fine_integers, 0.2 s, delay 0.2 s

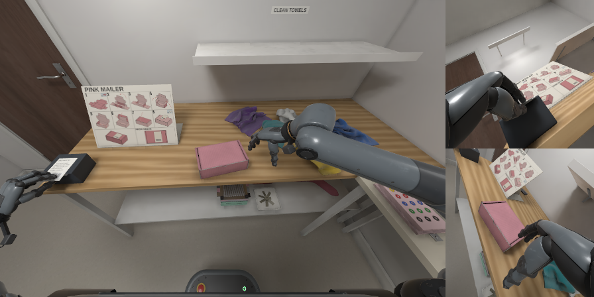R 499 -149 155, 0 0 -100, 77 64 0, 90, tips 17 -7 124, 28 99 125, 6 100 125, -17 100 121. L 437 652 77, 85 -25 -46, -44 13 -89, 3, tips 17 -38 124, 24 -57 125, 6 -58 125, -13 -41 67. Base. Head 0 46. Camera 130 0 563, 70 0 -72, 0 -100 0
49856,-14865,15456,13348,28405,-12,8985,1691,-659,12378,2841,9948,12468,560,10004,12460,-1736,9997,12079,43714,65158,7672,-13549,18065,-11045,257,1698,-3829,12385,2439,-5720,12515,560,-5751,12515,-1315,-4077,6670,0,0,0,-3,8005

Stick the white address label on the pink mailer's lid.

49888,-14851,15447,13349,28408,-18,8941,1665,-699,12380,2799,9970,12427,560,10018,12498,-1710,9937,12075,43447,65158,8906,-13554,18067,-11045,40,1783,-4568,12098,2340,-5134,12333,560,-5063,12225,-1315,-4077,6370,5,0,-10,-25,8008
